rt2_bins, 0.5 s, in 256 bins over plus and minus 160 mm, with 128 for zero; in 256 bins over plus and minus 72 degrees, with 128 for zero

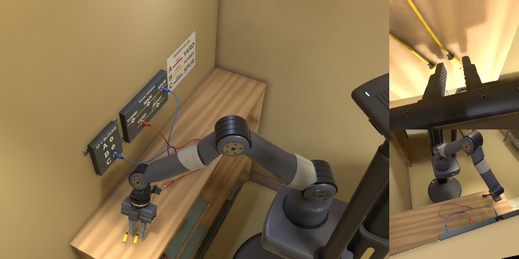R 548 357 34, -6 40 -92, -99 -11 2, 28. Base. Camera 75 841 1235, 32 -61 -73, -89 -46 0

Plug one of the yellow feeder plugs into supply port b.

0 126 133 116 128 128 128 191 128 128 128
